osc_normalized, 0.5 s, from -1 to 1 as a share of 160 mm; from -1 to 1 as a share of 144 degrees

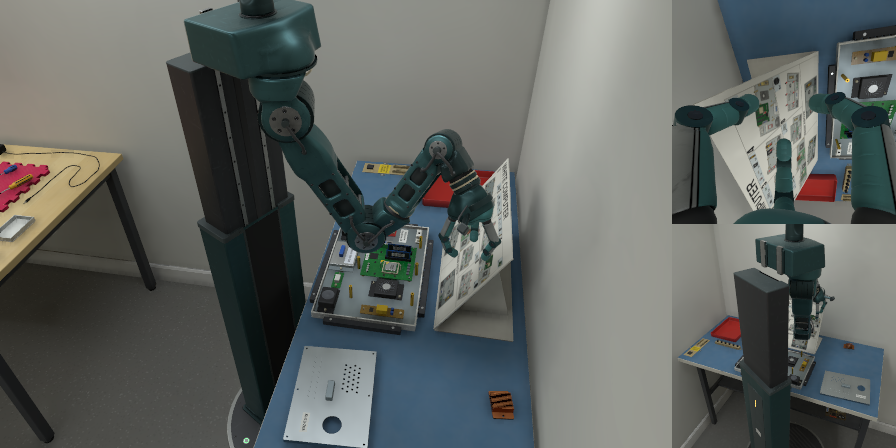R 399 216 260, 10 5 -99, -99 15 -9, 60, tips 0 -38 153, 33 19 153, -33 19 153. Base. Camera 811 -628 1043, -55 56 -62, 74 67 -5

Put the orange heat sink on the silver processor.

[0.533, -0.297, 0.085, 0.012, 0.012, -0.041, 0.19, 0.000, 0.000, 0.000, 0.000, 0.000, 0.000, 0.000, 0.000, 0.000, 0.000, 0.000, 0.000]
